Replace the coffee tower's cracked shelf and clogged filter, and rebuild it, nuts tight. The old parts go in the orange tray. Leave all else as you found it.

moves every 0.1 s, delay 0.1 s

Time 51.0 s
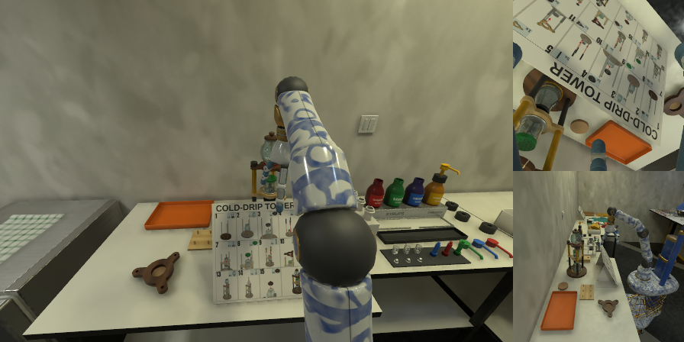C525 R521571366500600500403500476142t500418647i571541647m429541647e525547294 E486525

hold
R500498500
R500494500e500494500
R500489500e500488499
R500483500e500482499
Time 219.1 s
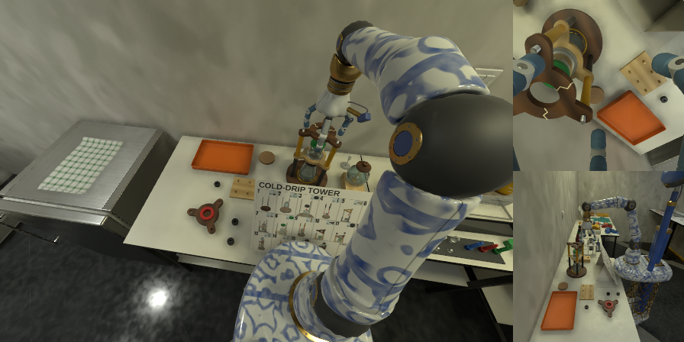C553 R554604364499600499401499485108t500438646i554531647m446531647e548534280 E508553

R519507543501506499500
R514509536501506499500
R507510524501504500500
R503510513501502500500
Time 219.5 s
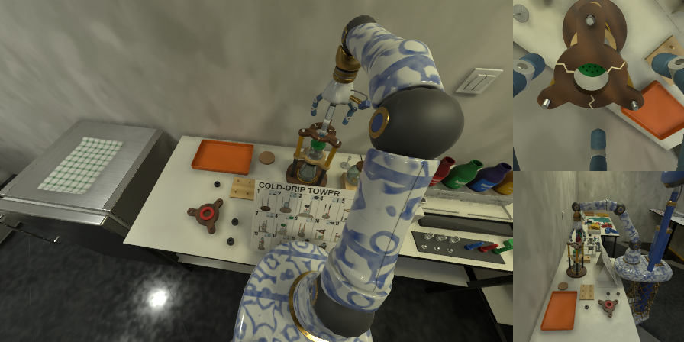C553 R562607380500600499400500494108t500438646i554531647m446531647e552543298 E508553

R501507504501501500500
R500502501
hold
hold
R499504500
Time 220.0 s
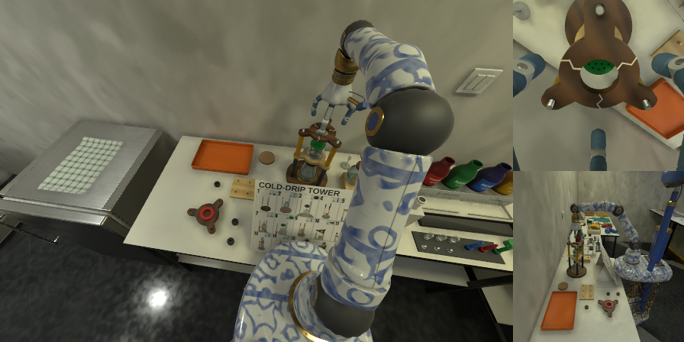C553 R562609382500600500400500496108t500438646i554531647m446531647e553545301 E508553

R498509501
R499515501
R500518500
R500516499
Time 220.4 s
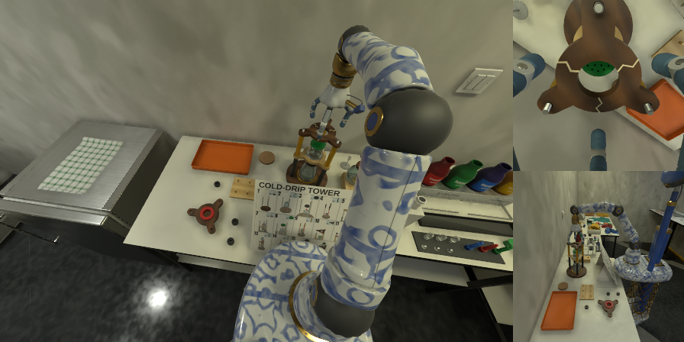C553 R562613383500600500400500496108t500438646i554531647m446531647e553545301 E508553

R500511500
R500506500
hold
hold
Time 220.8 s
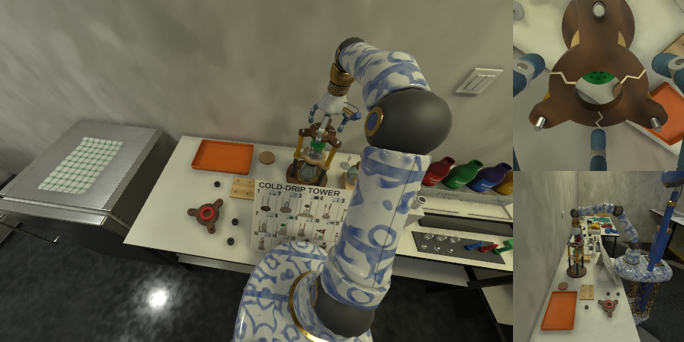C553 R562618382500600500400500496108t500438646i554531647m446531647e553545301 E508553

R500500500t500503500i498499500m502499500
Rt500505500i497498500m504498500
Rt500505500i496498500
Ri496498500m504498500
Rt500502500i496498500m504498500
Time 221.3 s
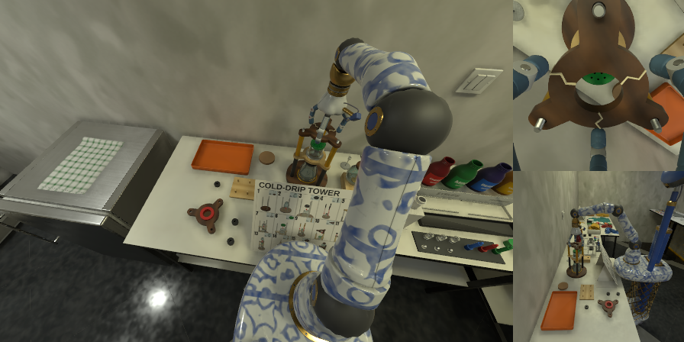C553 R562618382500600500400500496101t500442646i551530647m449529647e553545301 E508553

Ri496498500m504498500
Rt500502500i496498500m504498500
Rt500503500i496498500m504498500
Rt500503500i501500500m499500500
Ri495497500m505497500
Rt500512500i483490498m517490498
Rt500520498i472484494m528484494
Rt500524497i470483493m531483493
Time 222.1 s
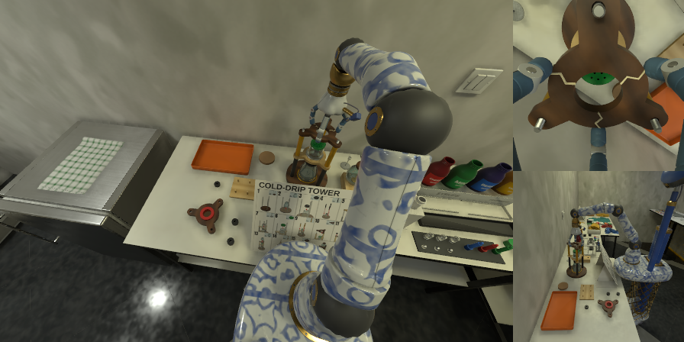C553 R562618382500600500400500496093t500445646i547527647m453527647e553545301 E508553

hold
Rm529484494
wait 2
R500495500
R500489500
R500483500
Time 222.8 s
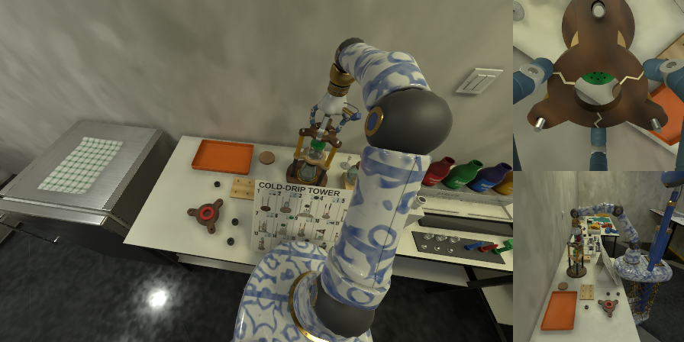C553 R562618382500600500400500496090t500446647i545526646m455526646e553545301 E508553

R500479500
R500477499
R500476499
R500480500
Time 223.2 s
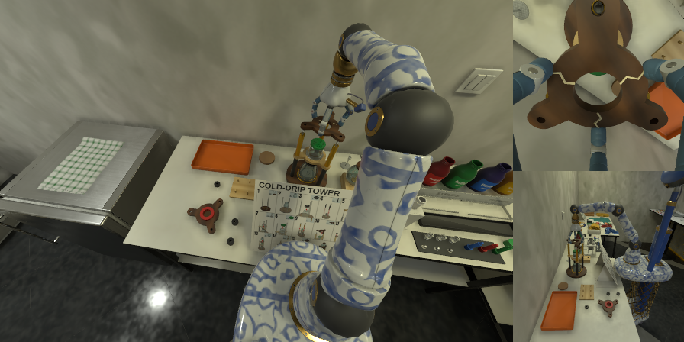C553 R562610382500600500400500496090t500446647i545526646m455526646e553545301 E508553

R500487500
R500493500
hold
hold
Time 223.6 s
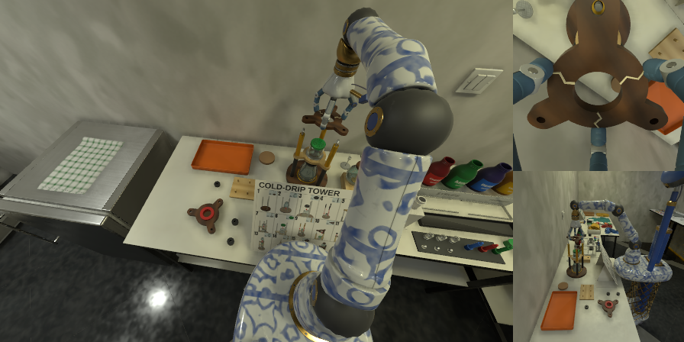C553 R562604382500600500400500496090t500446647i545526646m455526646e553545301 E508553

hold
B500502500
B500508500
B500517500
B499527500
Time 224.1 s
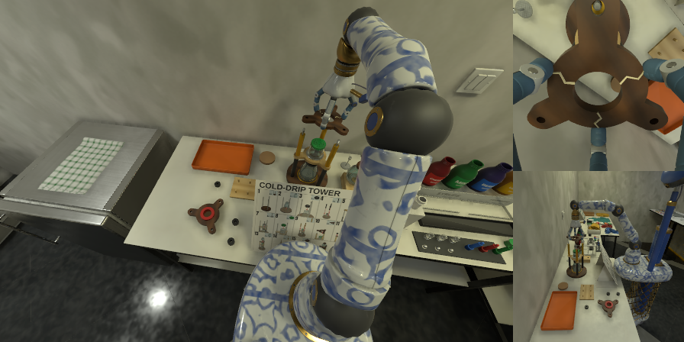C553 R562604382500600500400500496090t500446647i545526646m455526646e552545301 E508553

B499535500
B499541499
B499546499
B499549499
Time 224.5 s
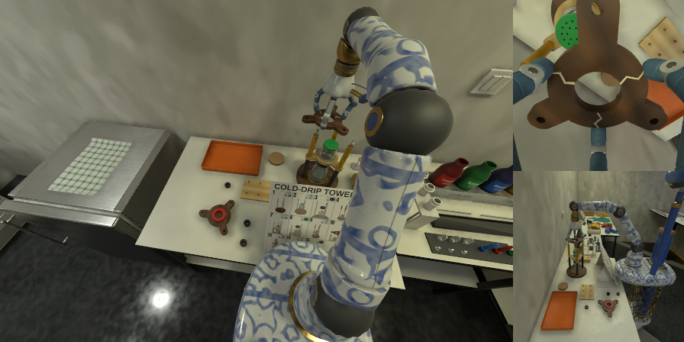C553 R562603382500600500400500496090t500446647i545526646m455526646e553545301 E508553

Ri471482494m528483494 B499550500
B499550500
B499548500
B500543500
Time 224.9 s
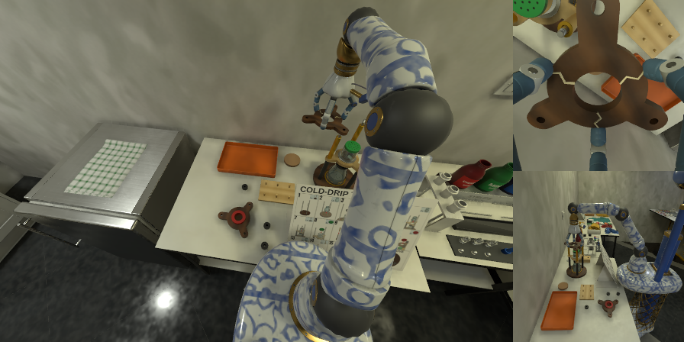C553 R562604382500600500400500496090t500446647i545526646m455526646e550545301 E508553

B500537500
B499530499
B499521499
B500512500
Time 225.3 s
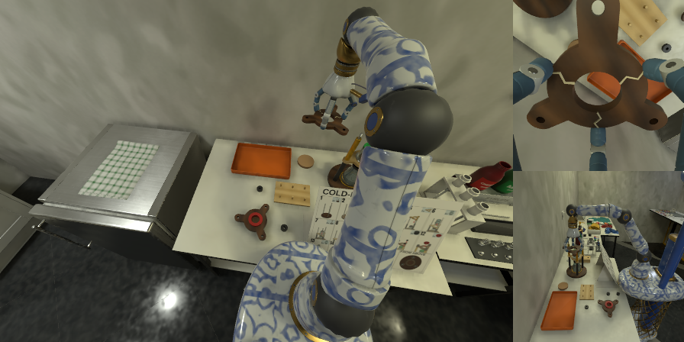C553 R562604382500600500400500496090t500446647i545526647m455526646e553545301 E508553

hold
hold
hold
hold
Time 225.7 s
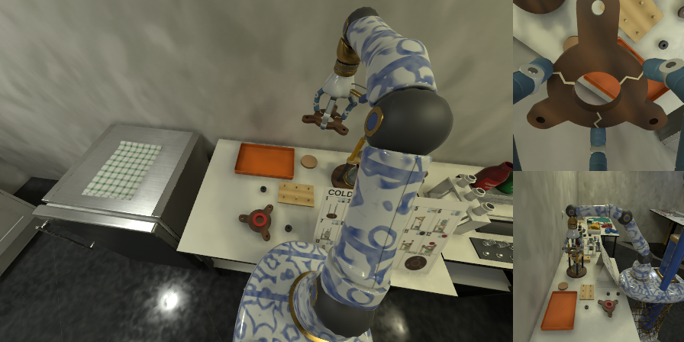C553 R562604382500600500400500496090t500446647i545526647m455526646e553545301 E508553

hold
hold
R496503501
R491508504500501500500
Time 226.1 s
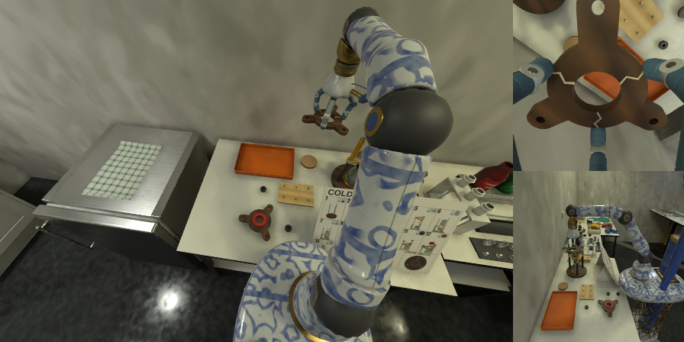C553 R562604382500600500400500496090t500446647i545526647m455526646e553545301 E508553

R482516508
R475523511500502500500
R469530514500502500500
R465533515500502500500
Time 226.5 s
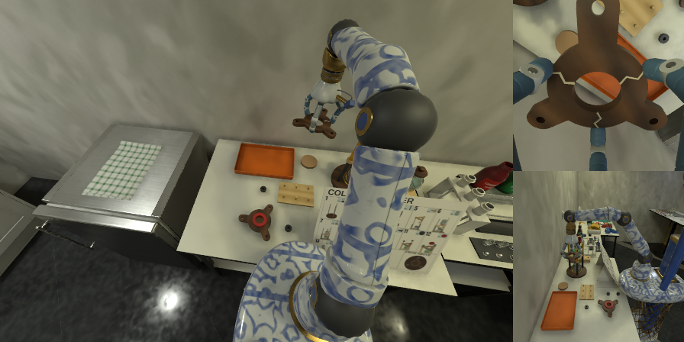C553 R553611386500600500400500498090t500446647i545526647m455526646e551546304 E508553

R464536516500503500500
R464536516
R465536516501503501500
R465536515501503501500
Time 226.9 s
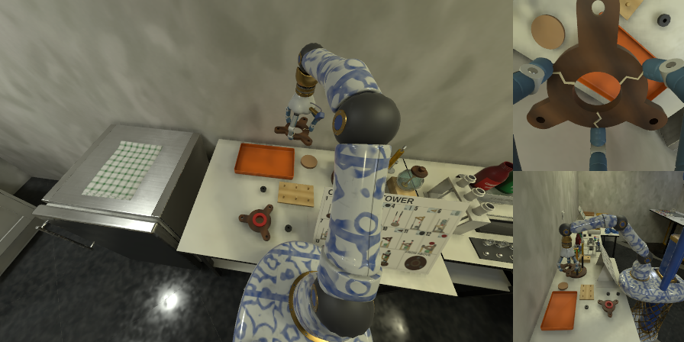C553 R538627393500600500400500501090t500446647i545526647m455526646e546552311 E508553

R466537515501503500500
R466538515500502500500
R467539515500503500500
R468540515501503501500
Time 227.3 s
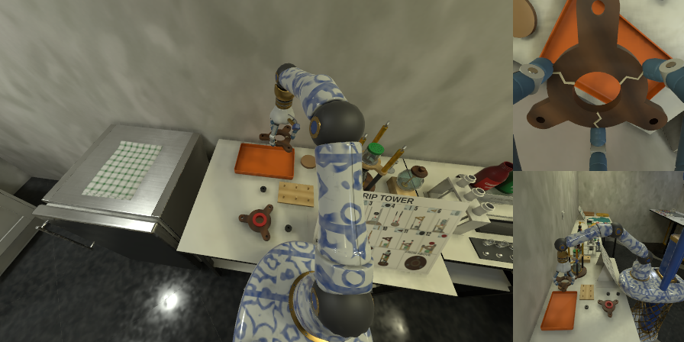C553 R524643399500600499400500505090t500446647i545526647m455526646e539561320 E508553

R469540514501503501500
R470541513
R473543512501502500500i472482494
R476544511501503500500
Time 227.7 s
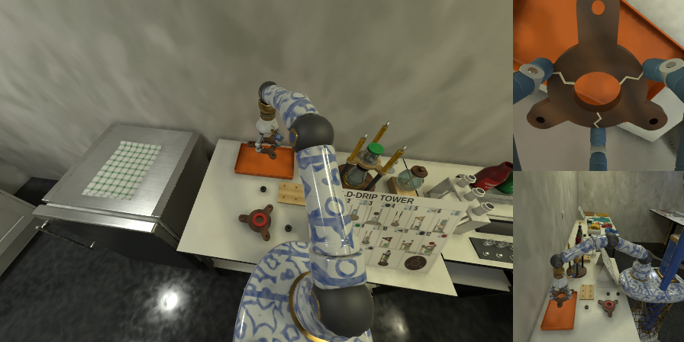C553 R511661405500600500400500509090t500446647i545526647m455526646e532575328 E508553

R481542509500503500500
R487538507500502500500
R493528504501501501500
R497517502501501501500
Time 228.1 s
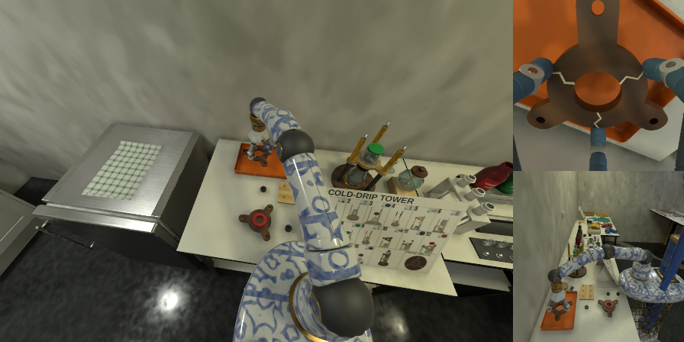C553 R503678408500600499401500513090t500446647i545526647m455526646e526591333 E508553

R499507500
hold
hold
hold
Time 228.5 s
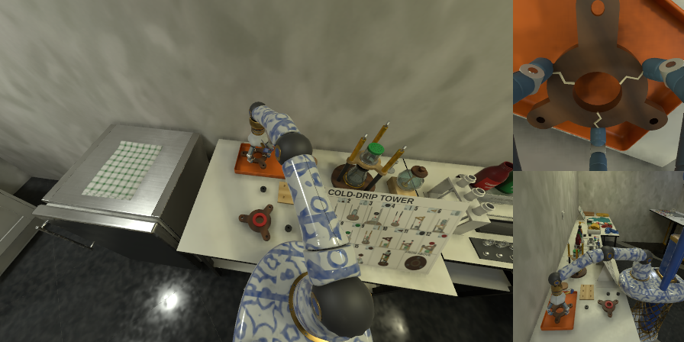C553 R503681408500600500401500513090t500446647i545526647m455526646e525593334 E508553

R501500500
R502501499
R503502498
R502503499
R501505499
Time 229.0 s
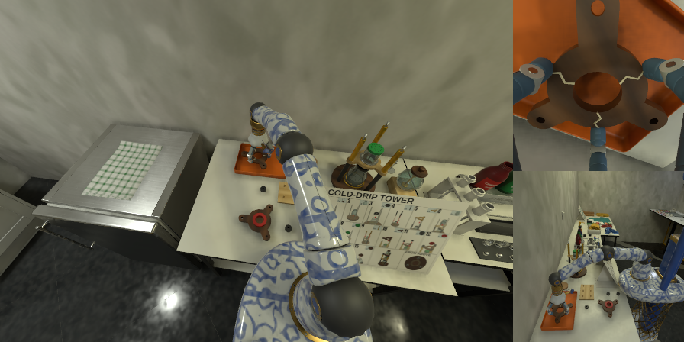C553 R503681408500600500401500513090t500446647i545526647m455526646e526593334 E508553

R500505500
R500504500
R500503500
R500503500
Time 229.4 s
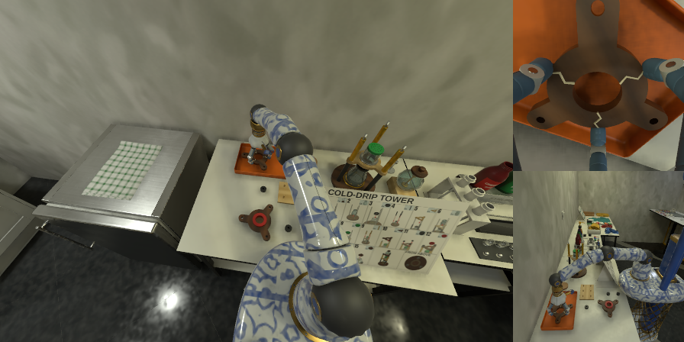C553 R504684408500600500401500513090t500446647i545526647m455526646e526594334 E508553

R501504500
R500505500
R500505500
R500505500
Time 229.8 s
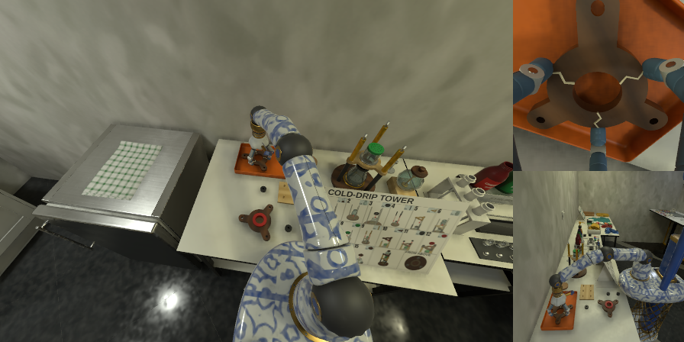C553 R504685408500600500401500513090t500446647i545526647m455526646e526595334 E508553

R500506500
R500506500
R500505500
R500504500
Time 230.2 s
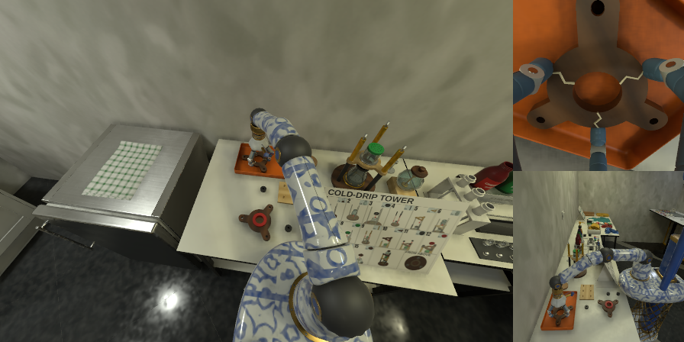C553 R504688408500600500401500513090t500446647i545526647m455526646e525597334 E508553

R500504500
R500504500
hold
hold
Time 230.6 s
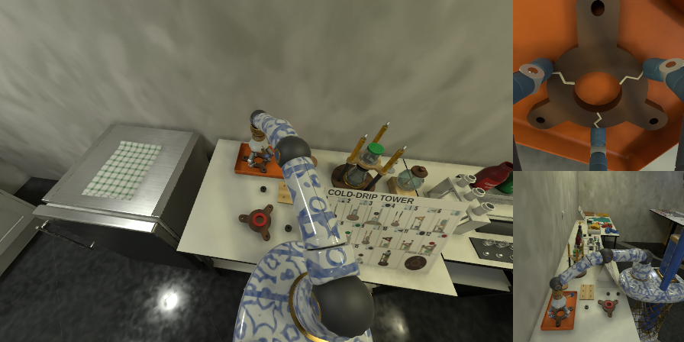C553 R504690408500600500401500513090t500446647i545526647m455526646e525598335 E508553

R500500500500499500500t500518498i479486496m522487496
R500499500t500506500i493495500m508495500
R500499501500499500500t500499500i501500500m499500500
Rt500499500i501501500m499501500
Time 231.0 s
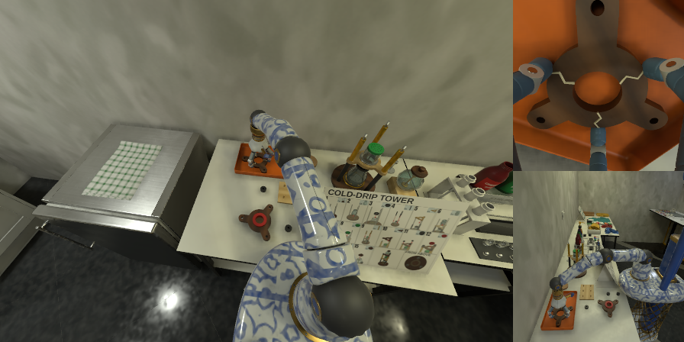C553 R504690408500600500401500512091t500445647i546526647m454526647e525598335 E508553

Rt500498500i501501500m499501500
Rt500498500i501501500m498501500
Rt500495500i505503500m495503500
Rt500494500i506504500m493504500
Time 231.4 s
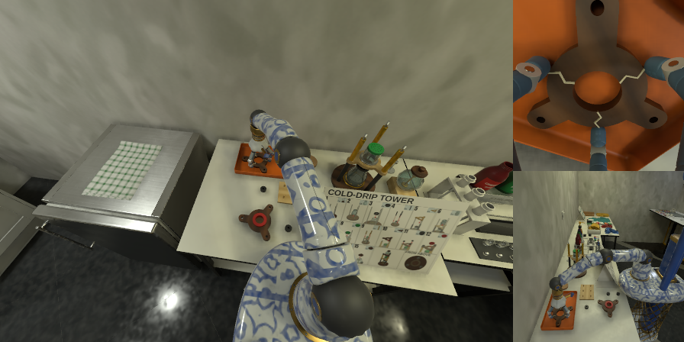C553 R504690408500600500401500512096t500442647i548527647m452527647e525598335 E508553

Rt500496500m495503500
hold
R500499499
R500494499
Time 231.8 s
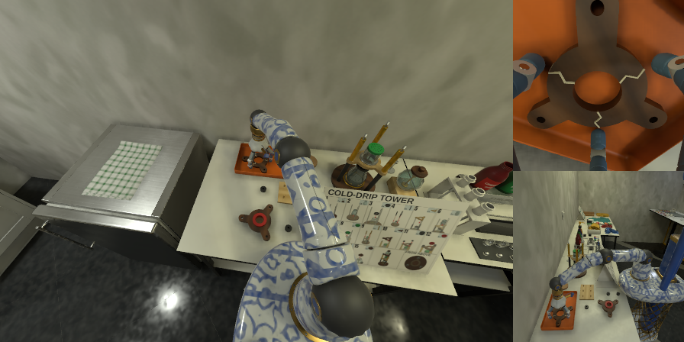C553 R504690408500600500401500512108t500438647i554531647m447530647e525598335 E508553

R500488500
R501481500
R502475500t500505500i498499500m502499500
R506468498500501500500t500511500i493496500m507496500
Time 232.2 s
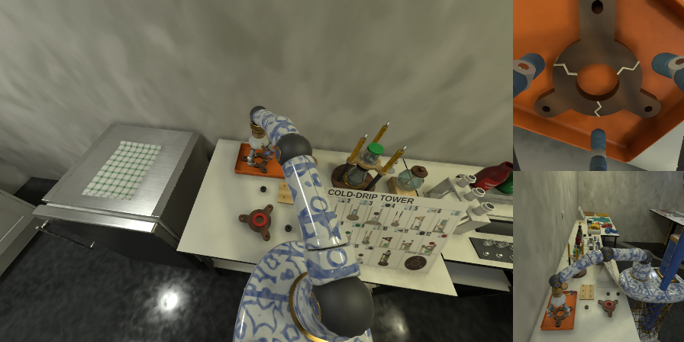C553 R504685408500600500401500512108t500438647i554531647m447530647e525595334 E508553

R512463496500502500500t500513500i490494500m510494500
R521458493500503500500i490494500m510494500
R528456491499503500500i490494500m510494500
R533457490499503500500t500502500i491495500m505498500
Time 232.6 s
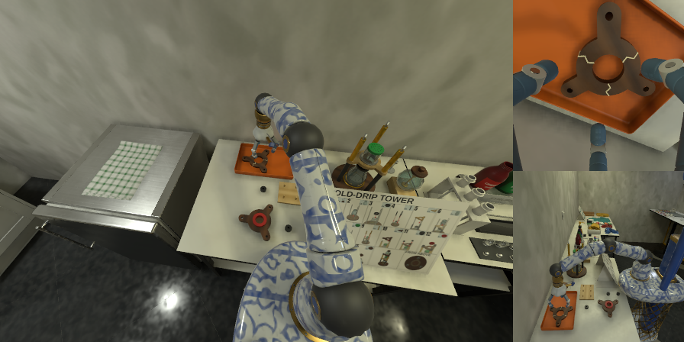C553 R509670407500600501401500514086t500450647i545526647m455526647e529583331 E508553

R535459489500503500500t500503500i496498500m505498500
R537460489500503500500t500504500i496498500m504498500
R539461488499503500500t500505500i498499500
R539463489499503500500t500501500m501499500
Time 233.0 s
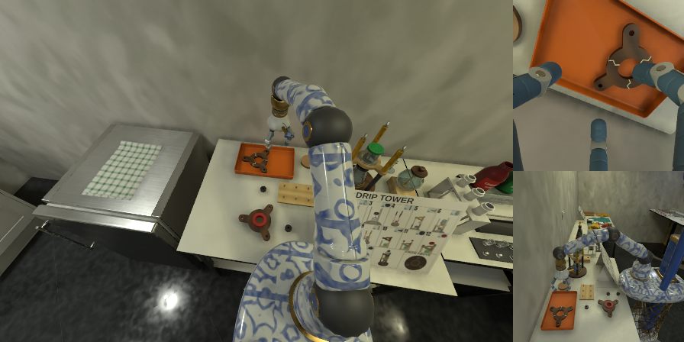C553 R525650402499600501402499520073t500454647i538522647m462522647e537568324 E508553

R540465489499504499500t500506499i491495498m508495498
R541465488499504499500t500502500i499500500m501500500
R541466488500503500500t500506499i494497499m507496499
R542467488500503500500t500499501i504502501m497502501
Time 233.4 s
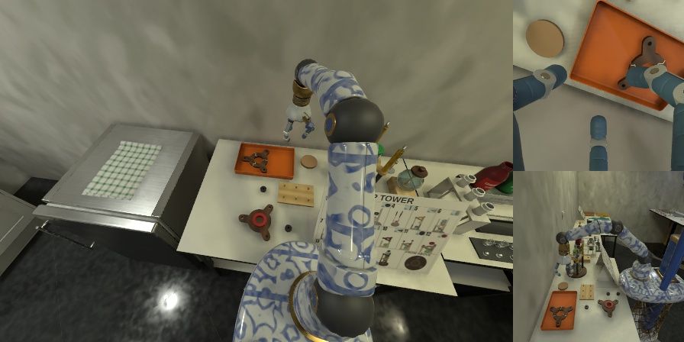C553 R542635397500600501403500525063t500459646i533519646m466520646e545559317 E508553

R543467487499503500500t500499500
R543469487499503500500
R544470487499503499500
R544470487500504499500
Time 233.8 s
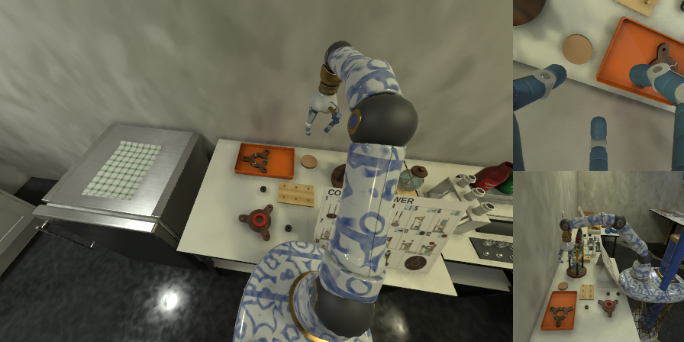C553 R560622392499600500404499529067t500458646i536520647m464521647e552553311 E508553

R544472487500504500500
R546473487500503500500
R547475487499503500500
R548477487499503500500
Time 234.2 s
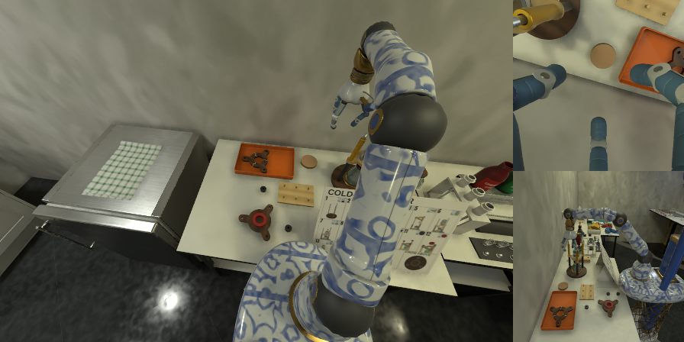C553 R580610386500600501406499534067t500458646i536521647m464521647e559551307 E508553

R549480486500503500500
R550484485500503499500
R549490485500503499500
R544499488500503500500
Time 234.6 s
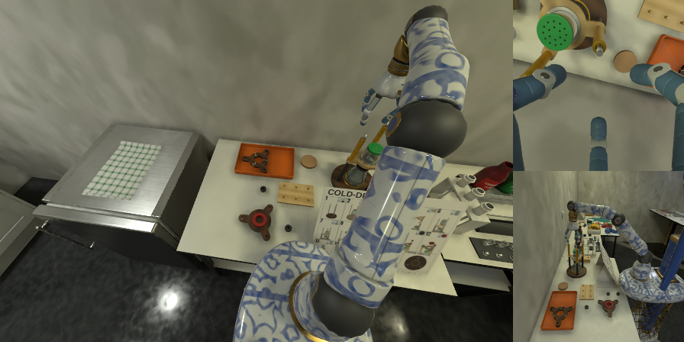C553 R600602380500600500407500538067t500458646i536521647m464521647e567553306 E508553

R537507490500503500500
R527516492
R518524495500502499500
R510532498500502499500
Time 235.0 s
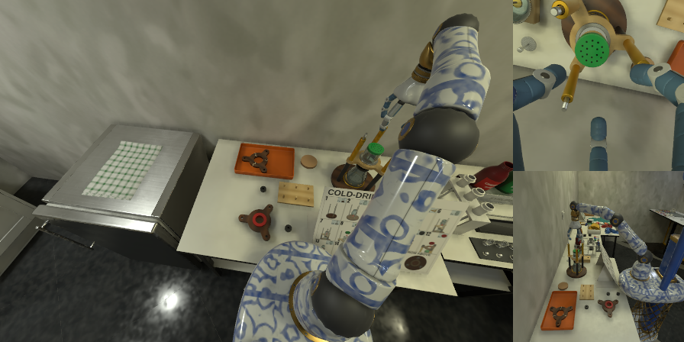C553 R614606376499600500409499541067t500458646i536521647m464521647e574556306 E508553

R504537499
R501538500500501500500
R499536500
R499528500
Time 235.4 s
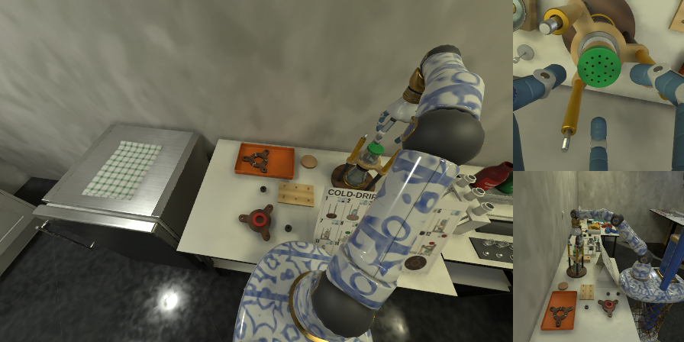C553 R616622376499600500410499543067t500458646i536521647m464521647e576556305 E508553

R499517500
R500508500
hold
hold
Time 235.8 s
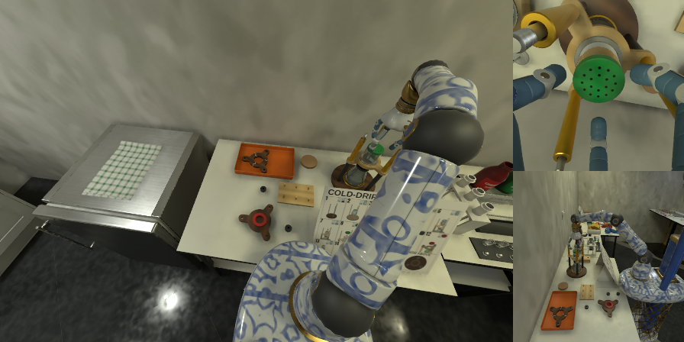C553 R616629376500600500410500543067t500458646i536521647m464521647e576556305 E508553

hold
R500505500
R500511500
R499514500e497501503
R499513500
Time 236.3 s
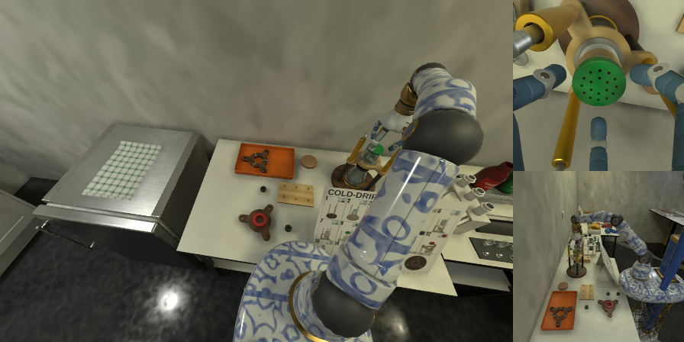C553 R616630376500600500410500543067t500458646i536521647m464521647e576556305 E508553

R499508500
hold
hold
Rt500502500i497499500m503498500
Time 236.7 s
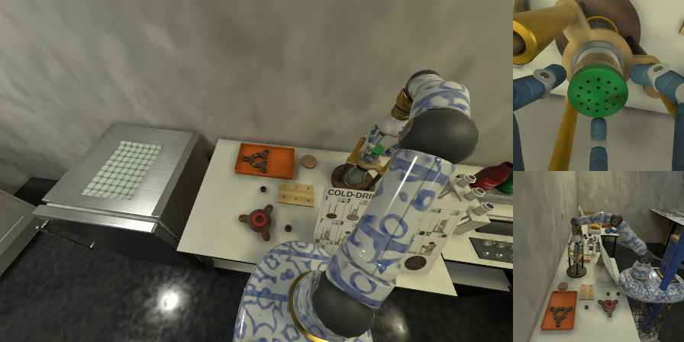C553 R616635376500600500410500543067t500458646i536521647m464521647e575557306 E508553

Rt500505500i495497500m505497500
hold
Rt500505500i495497500m505497500
Rt500505500i495497500m505497500
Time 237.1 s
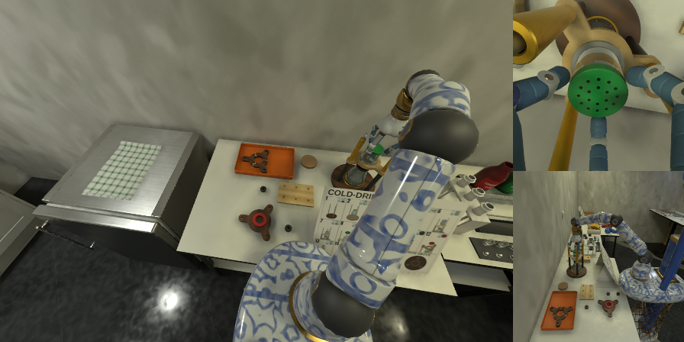C553 R616635376500600500410500543058t500462646i532518647m468519647e575557306 E508553

Rt500505500i495497500m505497500
Rt500501500i498499499m502499499
Rt500505498i492495497m508495497
Rt500510497i486492495m514492495
Rt500514496i482490493m518490493
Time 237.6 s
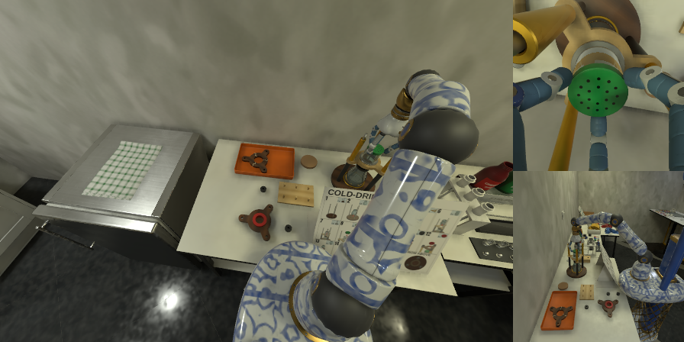C553 R616635376500600500410500543053t500464647i530517647m470517647e575557306 E508553

hold
hold
R500494500m516491494
R500486500
R500477499
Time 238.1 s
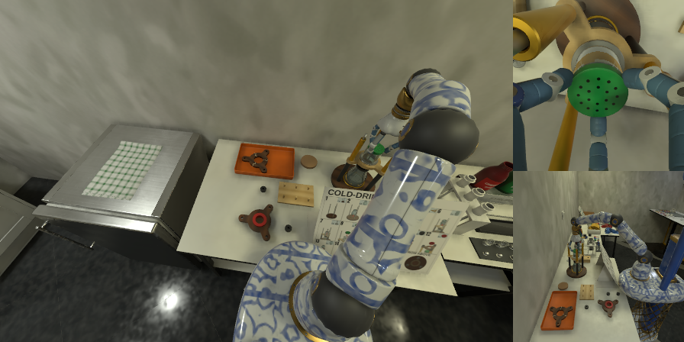C553 R616633376500600500410500543051t500466646i529516646m471516646e575556306 E508553

R501470499
R501464500
R500462500
R498465501
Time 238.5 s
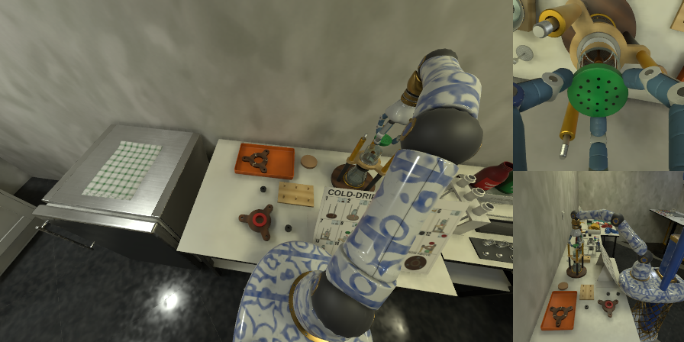C553 R616622376500600501410500543051t500466646i529516646m471516646e575555305 E508553

R495469503
R487474508
R478478514
R468486520
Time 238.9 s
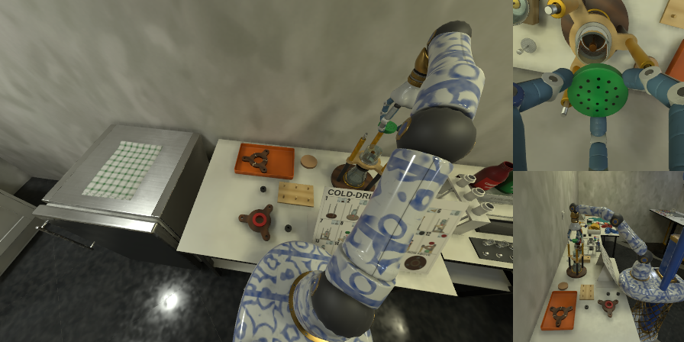C553 R612607378500600501410500543051t500466646i529516646m471516646e574556306 E508553

R460494525
R456505528
R457516528
R460525526
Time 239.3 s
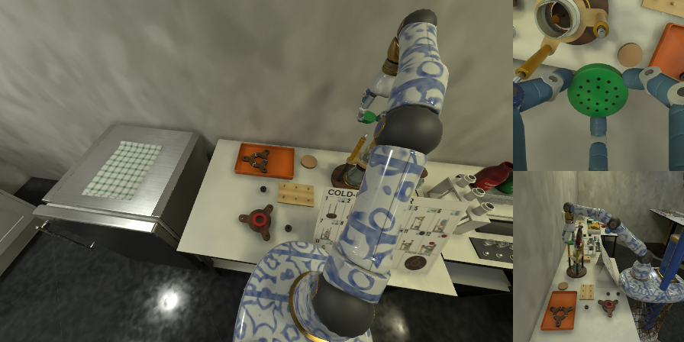C553 R596607389500600500410500543051t500466646i529516646m471516646e568559313 E508553

R464533523
R469539520
R473544517
R477547515
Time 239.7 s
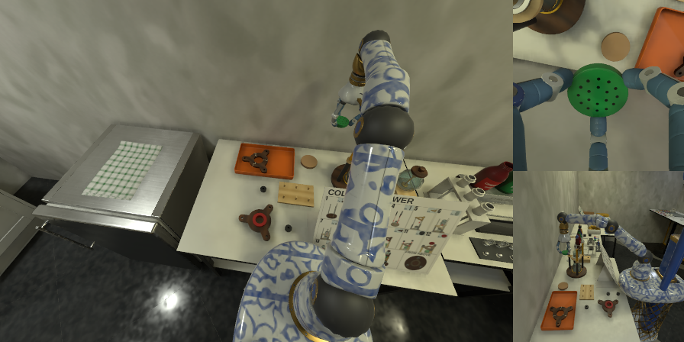C553 R583619397500600500410500543051t500466646i529516646m471516646e562563318 E508553

R481549512
R485551510
R487552509
R489553507
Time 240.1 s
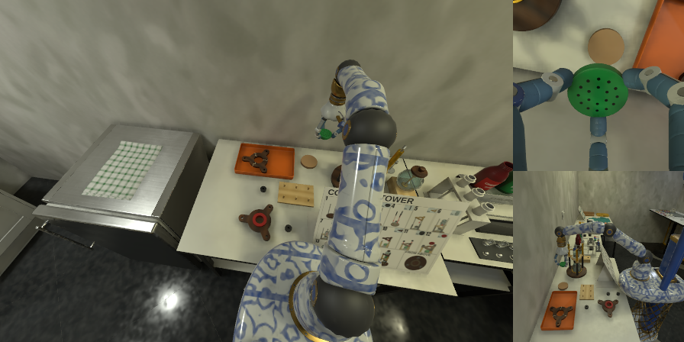C553 R574640403500600500410500543051t500466646i529516646m471516646e559568323 E508553

R492553506
R494554504
R495554503
R497550502
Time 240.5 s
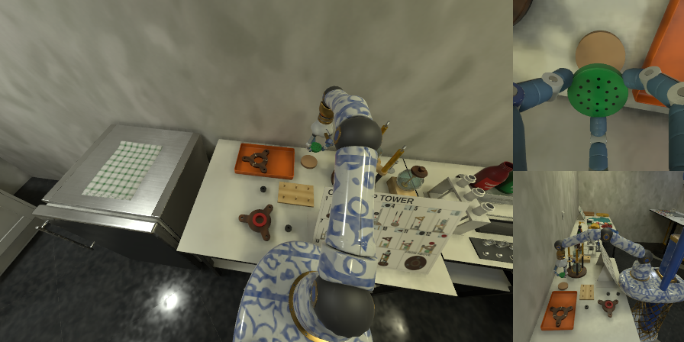C553 R570666405500600500410500543051t500466646i529516646m471516646e558576328 E508553

R498543502
R499532501
R500519500
R500508499
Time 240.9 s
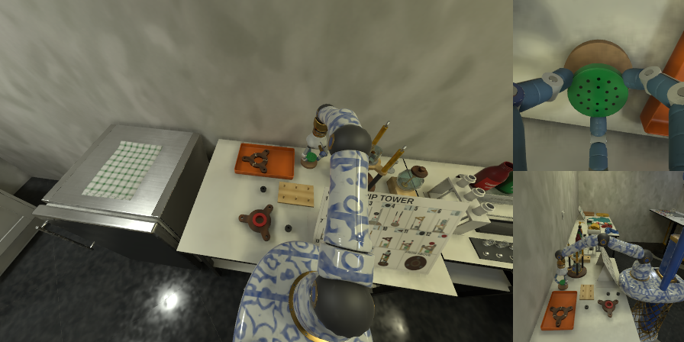C553 R569682406500600500410500543051t500466646i529516646m471516646e558585331 E508553

R500502500
hold
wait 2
R500500500t500513496i484490494m517492494
R500502500
